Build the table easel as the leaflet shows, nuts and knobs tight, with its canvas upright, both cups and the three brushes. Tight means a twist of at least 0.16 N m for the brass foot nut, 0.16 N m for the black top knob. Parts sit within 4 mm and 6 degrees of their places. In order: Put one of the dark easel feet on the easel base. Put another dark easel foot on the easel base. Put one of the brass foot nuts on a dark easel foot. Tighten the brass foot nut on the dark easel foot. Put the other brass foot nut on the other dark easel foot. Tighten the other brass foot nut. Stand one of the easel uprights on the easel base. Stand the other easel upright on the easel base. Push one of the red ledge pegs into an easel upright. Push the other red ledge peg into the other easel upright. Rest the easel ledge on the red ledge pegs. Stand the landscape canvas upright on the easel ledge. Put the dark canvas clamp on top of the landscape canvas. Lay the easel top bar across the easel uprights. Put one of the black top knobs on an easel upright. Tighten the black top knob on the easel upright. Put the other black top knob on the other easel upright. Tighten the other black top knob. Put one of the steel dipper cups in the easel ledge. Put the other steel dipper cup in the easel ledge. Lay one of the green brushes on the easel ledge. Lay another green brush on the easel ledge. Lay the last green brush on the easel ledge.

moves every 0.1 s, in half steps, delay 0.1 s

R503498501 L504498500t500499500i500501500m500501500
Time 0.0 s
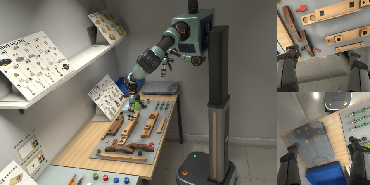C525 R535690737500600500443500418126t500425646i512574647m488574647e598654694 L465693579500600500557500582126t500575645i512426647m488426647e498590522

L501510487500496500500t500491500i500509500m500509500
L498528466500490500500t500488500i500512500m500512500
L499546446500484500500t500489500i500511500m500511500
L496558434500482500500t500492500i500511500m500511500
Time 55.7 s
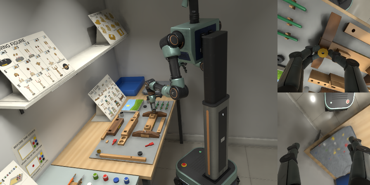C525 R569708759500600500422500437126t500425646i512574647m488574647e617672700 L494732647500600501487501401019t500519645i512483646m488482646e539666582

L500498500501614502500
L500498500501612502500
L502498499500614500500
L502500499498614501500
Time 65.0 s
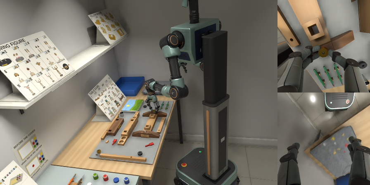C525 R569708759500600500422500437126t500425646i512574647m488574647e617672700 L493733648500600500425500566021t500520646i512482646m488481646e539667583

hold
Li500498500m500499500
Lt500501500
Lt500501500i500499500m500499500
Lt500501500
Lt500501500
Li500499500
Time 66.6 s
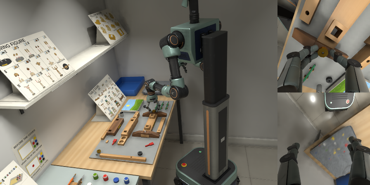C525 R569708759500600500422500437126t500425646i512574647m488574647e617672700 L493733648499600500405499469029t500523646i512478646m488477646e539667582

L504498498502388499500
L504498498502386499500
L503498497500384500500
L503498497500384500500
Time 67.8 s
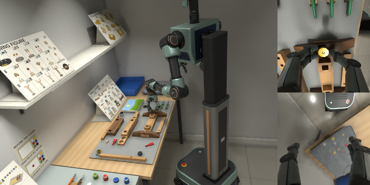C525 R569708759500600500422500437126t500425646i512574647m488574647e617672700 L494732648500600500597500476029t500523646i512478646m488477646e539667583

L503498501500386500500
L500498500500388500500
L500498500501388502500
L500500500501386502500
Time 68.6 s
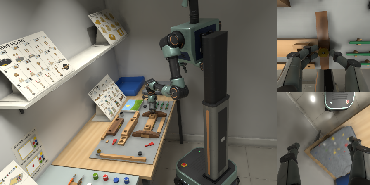C525 R569708759500600500422500437126t500425646i512574647m488574647e617672700 L494733648500600501526499597029t500523646i512478646m488477646e539667583

L499498498500394500500t500495500i500503500m500503500
L501498497500432500500i500504500m500504500
hold
L502500499500496500500t500498499i500501500m500501500
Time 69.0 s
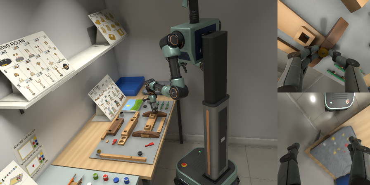C525 R569708759500600500422500437126t500425646i512574647m488574647e617672700 L493732648500600500466499594022t500520646i512481646m488480646e539667583

Lt500495498i500502499m500502499
Lt500491496i500505498m500504498
Lm500505498
Lt500491497i500506499m500505499
Lt500490497i500507498m500506499
L501496497500508500500m500506498
L503498497500546500500t500489496i500508497m500507498
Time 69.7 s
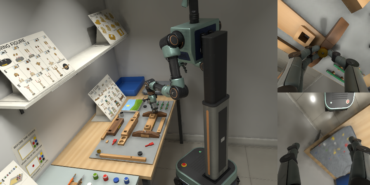C525 R569708759500600500422500437126t500425646i512574647m488574647e617672700 L493733648500600500466500594019t500518645i512482646m488482646e539667583

L504498498500586500500t500490496i500507498m500506498
L506498498500608500500t500491497i500505499m500505499
L505498496500614500500t500492497i500504499m500504499
L505498496500616500500
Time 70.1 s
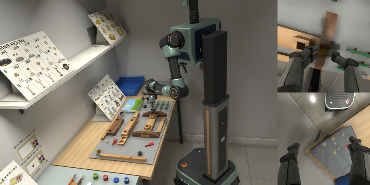C525 R569708759500600500422500437126t500425646i512574647m488574647e617672700 L494733648500600500528500596018t500518645i512483646m488482646e540667583

L503498497500614500500t500493498i500504499m500503499
L503498497500614500500t500494498i500503499
L502498495500614500500
L502498495500614500500
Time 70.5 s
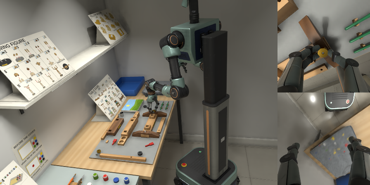C525 R569708759500600500422500437126t500425646i512574647m488574647e617672700 L494733648500600500589500545018t500518645i512482646m488482646e540667583

L500498496500614500500t500495498m500502499
L501498497500614500500
L501498497500614500500
L501498497500612500500
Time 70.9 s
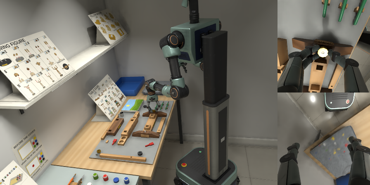C525 R569708759500600500422500437126t500425646i512574647m488574647e617672700 L494733647500600500596500474019t500518645i512482646m488482646e540667583

L499498498500616500500t500494498m500503499
L499498498500612500500i500505499
L499498498500614500500m500504499
L499498498500614500500
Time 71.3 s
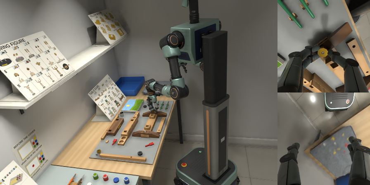C525 R569708759500600500422500437126t500425646i512574647m488574647e617672700 L494733647500600500547500412019t500518645i512482646m488482646e540667582

L500498500500614500500
L500498500500614500500
L502498499500614500500
L502498499500612500500
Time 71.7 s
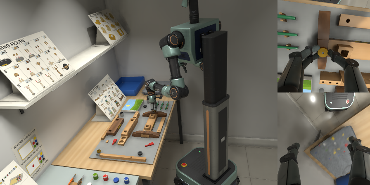C525 R569708759500600500422500437126t500425646i512574647m488574647e617672700 L493733647500600500457500410018t500518645i512482646m488482646e539667582

L502498499500614500500
L502498499500616500500t500495499i500503499m500502499
L502496499500614500500
L502496499500614500500
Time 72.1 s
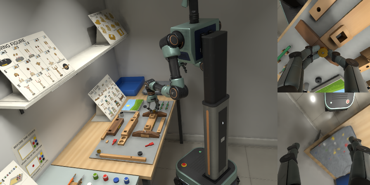C525 R569708759500600500422500437126t500425646i512574647m488574647e617672700 L493733647500600500408500461018t500518645i512482646m488482646e539667582

L503498501500614500500t500496498
L503498501500612500500i500502499
L504498498500604500500t500497499m500501500
L504498498500568500500t500499500i500501500
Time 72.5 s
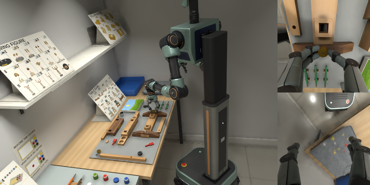C525 R569708759500600500422500437126t500425646i512574647m488574647e617672700 L493733648500600500413500550019t500519645i512482646m488482646e539667583

L502498499500526500500t500500501i500499500m500499500
L502498499t500501500i500497500m500497500
Lt500503500i500496500m500496500
Li500496500
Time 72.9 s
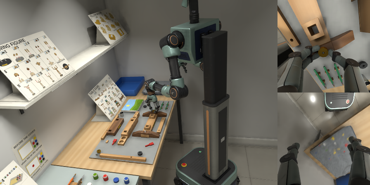C525 R569708759500600500422500437126t500425646i512574647m488574647e617672700 L493733648500600500426500567021t500520646i512482646m488481646e539667583

Li500498500m500499500
Lt500502499
Lm500500501
Lt500501500i500499501m500499501
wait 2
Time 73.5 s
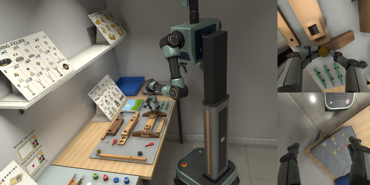C525 R569708759500600500422500437126t500425646i512574647m488574647e617672700 L493733648500600500425500567029t500524645i512478646m488478647e539667583

L500498500501454502500
L499498498501408502500
L501498497500390500500
L501498497500388500500
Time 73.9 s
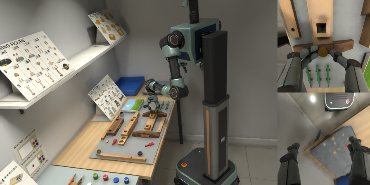C525 R569708759500600500422500437126t500425646i512574647m488574647e617672700 L493733648500600500405499530029t500524646i512477647m488478647e539667583

L501498497500388500500
L501498497500386500500
L501498497500386500500
L504498498500386500500
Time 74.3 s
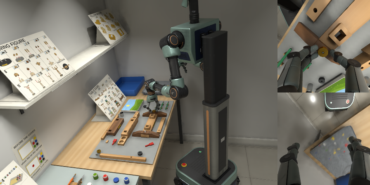C525 R569708759500600500422500437126t500425646i512574647m488574647e617672700 L493732647500600500419500442029t500524646i512477647m488478647e539667582

L504498498501386502500
L504498498501388502500
L504498498502388499500
L504500498502386499500
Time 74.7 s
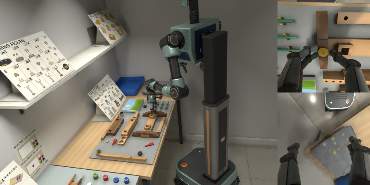C525 R569708759500600500422500437126t500425646i512574647m488574647e617672700 L494732647499600500478500402029t500524646i512477647m488478647e540667582

L501500497500388500500
L502498499500386500500
L502498499500386500500
L503498501500388500500
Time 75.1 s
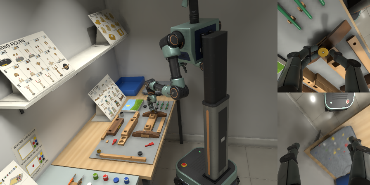C525 R569708759500600500422500437126t500425646i512574647m488574647e617672700 L494732647500600500557500418029t500524646i512477647m488478647e539667582

L503498501500386500500
L503498501502386499500
L502498499501386502500
L502498499501384502500
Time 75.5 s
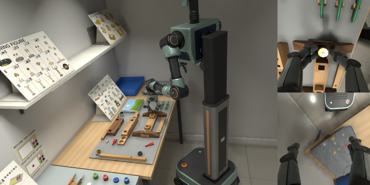C525 R569708759500600500422500437126t500425646i512574647m488574647e617672700 L494732648500600500600500497029t500524646i512477647m488478647e540667583

L502500499500386500500
L500500500502388499500
L500498500500388500500
L500498500500386500500
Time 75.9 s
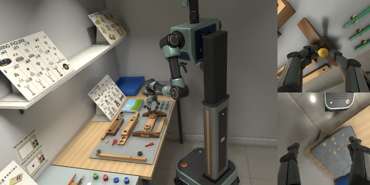C525 R569708759500600500422500437126t500425646i512574647m488574647e617672700 L494732648500600500577500564029t500524646i512477647m488478647e540667583

L500498500500388500500
L500498500500388500500
L500498500500388500500
L499498498501392502500t500495500i500505500m500505500
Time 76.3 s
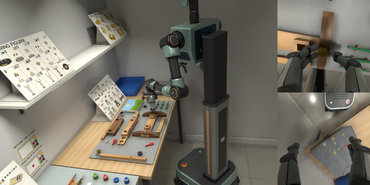C525 R569708759500600500422500437126t500425646i512574647m488574647e617672700 L494732648500600500496500600029t500524646i512477647m488478647e539667583

L501500497501432502500i500506500
L502500499500472500500t500494500m500505500
L502498499t500495498i500504499m500503499
Lt500491496i500506497m500506497
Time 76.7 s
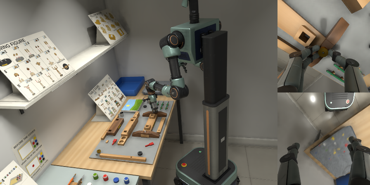C525 R569708759500600500422500437126t500425646i512574647m488574647e617672700 L493732648500600500465500594021t500520646i512481647m488482647e539667583

Lt500491496i500507497m500507497
Lt500490497i500507498m500507498
Lt500489496i500509497m500508498
Lt500488496m500509498
hold
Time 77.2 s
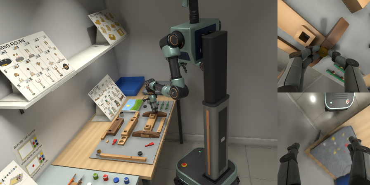C525 R569708759500600500422500437126t500425646i512574647m488574647e617672700 L493733648500600500465500594019t500519645i512482646m488483646e539667583

Lt500489496m500508497
Lt500493497i500506498m500504498
Lt500493498i500505499
L502498499500524500500t500494498m500504499
L502498499500568500500t500493498
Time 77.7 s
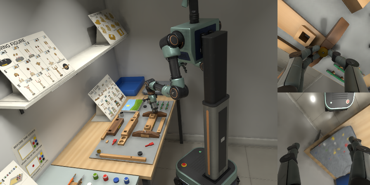C525 R569708759500600500422500437126t500425646i512574647m488574647e617672700 L493732648500600500467500594019t500519645i512482647m488483646e539667583

L504498498500600500500i500506498
L504498498500614500500
L504498498500616500500
L503498497500614500500
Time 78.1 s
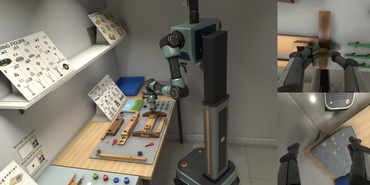C525 R569708759500600500422500437126t500425646i512574647m488574647e617672700 L494732648500600500537500593019t500519645i512482647m488483646e540667583

L503498497500614500500t500492497i500507497m500505498
L501498497500616500500
L501498497500614500500i500507498
L501498497500612500500
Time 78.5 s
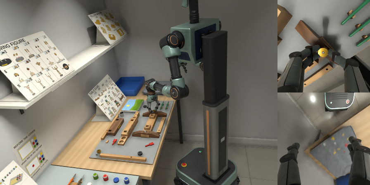C525 R569708759500600500422500437126t500425646i512574647m488574647e617672700 L494733648500600500594500535019t500519645i512482646m488484646e540667583

L501498497500614500500
L501498497500616500500t500491497
L501498497500614500500
L501498497500612500500t500492497
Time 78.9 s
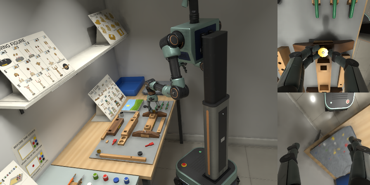C525 R569708759500600500422500437126t500425646i512574647m488574647e617672700 L494733647500600500584500446019t500518645i512482647m488483646e540667583

L501498497500614500500
L499498498500612500500
L500496500500612500500
L500496500500612500500
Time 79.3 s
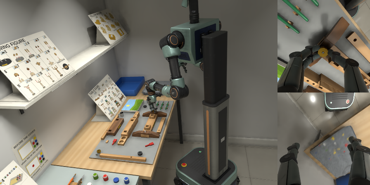C525 R569708759500600500422500437126t500425646i512574647m488574647e617672700 L494733647500600500528500404019t500518645i512482647m488483646e540667582

L500498500500616500500
L500498500500614500500
L502496499500612500500
L502496499500616500500
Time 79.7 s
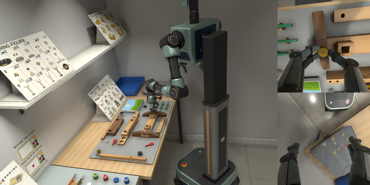C525 R569708759500600500422500437126t500425646i512574647m488574647e617672700 L493733647500600500447500415019t500518645i512482647m488483646e539667582

L500498500500612500500
L502498499501614502500
L502496499501614502500
L503496501500614500500
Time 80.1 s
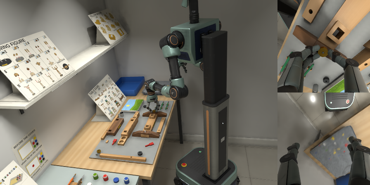C525 R569708759500600500422500437126t500425646i512574647m488574647e617672700 L493733648500600501402500481019t500518645i512482647m488483646e539667582

L503498501498614501500
L503498501500612500500
L502496499500590500500t500496499i500504499m500502499
L502496499500546500500t500501500i500501500m500500501
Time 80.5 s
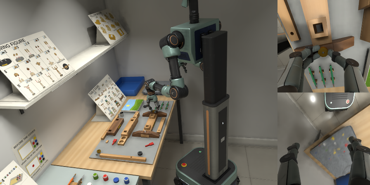C525 R569708759500600500422500437126t500425646i512574647m488574647e617672700 L493733648500600500419500558019t500518645i512482647m488483646e539667583

L502496499501512502500t500501500i500498500m500498500
Lt500503500i500497500m500497500
Lt500503500i500496500m500496500
Lm500497500
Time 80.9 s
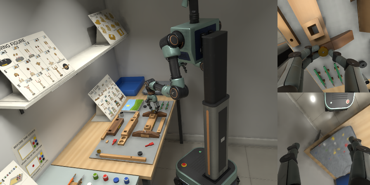C525 R569708759500600500422500437126t500425646i512574647m488574647e617672700 L493732648499600500426499567025t500522646i512479647m488480646e539667583

hold
Lt500501500m500498500
hold
Lt500501500
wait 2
L501500497500452500500
L501500497499404498500
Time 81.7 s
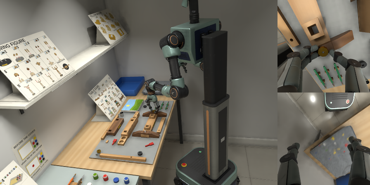C525 R569708759500600500422500437126t500425646i512574647m488574647e617672700 L493732648499600500424499565029t500524646i512477647m488477647e539667583

L501500497499384498500
L501498497500384500500
L501498497498382501500
L501498497498384501500
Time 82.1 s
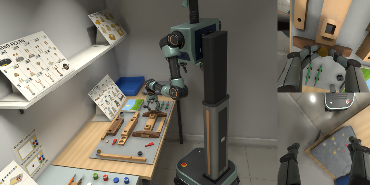C525 R569708759500600500422500437126t500425646i512574647m488574647e617672700 L493733648500600500400500497029t500524646i512477647m488477647e539667583

L501500497500382500500
L503500497501384502500
L503498497500384500500
L504498498500384500500
